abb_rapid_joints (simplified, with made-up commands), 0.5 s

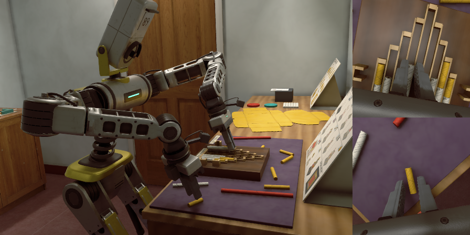R joints 111 66 -120 110 -78 59 -23, 439 -254 48, 16 30 -94, 88 -48 0, 21. L joints 108 28 -110 112 -100 72 89, 451 80 73, 34 2 -94, 5 -100 0, 11. Torso joints 362. Base. Camera 775 -1024 457, -42 88 -23, 90 42 -6
T_ROB_R: MoveAbsJ [111.2,66.0,-120.0,110.1,-77.7,58.7,-22.9], v10, fine, tool0;
T_ROB_R: g_MoveTo 21.5;
T_ROB_L: MoveAbsJ [108.3,28.0,-110.0,111.9,-99.6,72.4,88.6], v10, fine, tool0;
T_ROB_L: g_MoveTo 11.5;
Set_torso [362.1];
Set_base [0.0,0.0,0.0];

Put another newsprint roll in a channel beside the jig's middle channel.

T_ROB_R: MoveAbsJ [108.4,62.2,-120.1,109.0,-79.2,55.4,-20.3], v50, fine, tool0;
T_ROB_L: MoveAbsJ [107.3,28.1,-110.7,112.1,-101.1,71.7,89.2], v30, fine, tool0;
T_ROB_L: g_MoveTo 9.5;
